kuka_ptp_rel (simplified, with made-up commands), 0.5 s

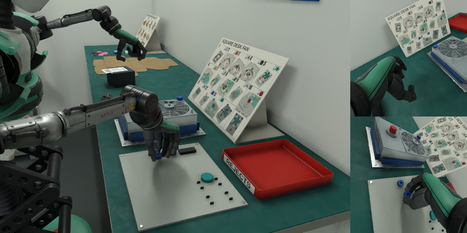R joints 103 88 -98 127 90 -47 -9, 443 -239 29, -1 0 -100, 69 73 -1, 15, tips 16 33 124, 21 63 125, 4 63 125, -13 58 122, -27 59 109. L joints 110 89 -81 129 91 -63 42, 465 244 170, -3 -30 -95, -100 10 0, 31, tips 16 -15 107, 16 -78 107, 6 -43 74, -10 -40 66, -22 -39 59. Torso joints 164. Base. Camera 288 -856 433, 29 86 -42, 95 -31 2

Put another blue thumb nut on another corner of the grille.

R: PTP_REL {A1 8.15, A2 -18.91, A3 -0.69, A4 -11.83, A5 3.49, A6 -3.63, A7 5.74}
R: GRIP(0.4)
L: PTP_REL {A1 0.13, A2 0.05, A3 0.13, A4 0.06, A5 0.11, A6 -0.14, A7 0.01}
L: GRIP(30.4)
